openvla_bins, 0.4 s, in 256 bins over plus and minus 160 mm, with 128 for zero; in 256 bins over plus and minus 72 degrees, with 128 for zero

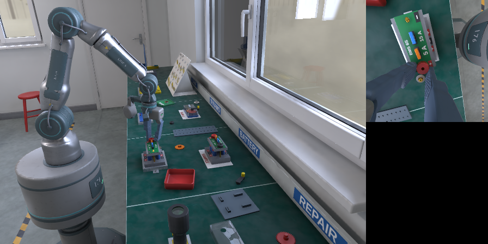R -148 70 1224, -3 91 42, -93 -18 33, 24. Base. Camera 629, -5 -92 -39

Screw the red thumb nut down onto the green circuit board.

130 126 129 129 150 138 111 128 128 128
